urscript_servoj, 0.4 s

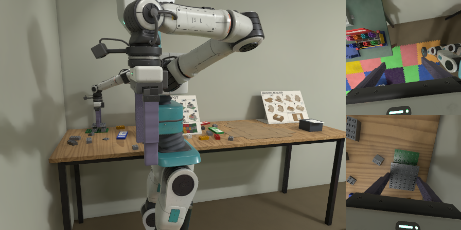R joints 71 77 -97 40 108 -70 -36, 344 -732 838, 0 0 -100, -6 -100 0, 95. L joints 53 130 -55 106 114 -89 -18, 186 597 1091, 0 0 -100, 0 -100 0, 128. Torso joints 400. Base. Camera 253 1077 1257, -25 -95 -20, -97 25 1
servoj([1.2332, 1.3361, -1.6890, 0.7001, 1.8771, -1.2294, -0.6220]) # right
rq_move(66) # right
servoj([0.9276, 2.2775, -0.9536, 1.8419, 1.9824, -1.5540, -0.3117]) # left
rq_move(0) # left
set_torso([0.400])
set_base([0.000, 0.000, 0.0000])

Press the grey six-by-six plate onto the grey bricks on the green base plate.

servoj([1.2130, 1.3152, -1.6882, 0.6687, 1.8889, -1.2228, -0.6330]) # right
rq_move(86) # right
set_base([0.000, 0.000, -0.0002])
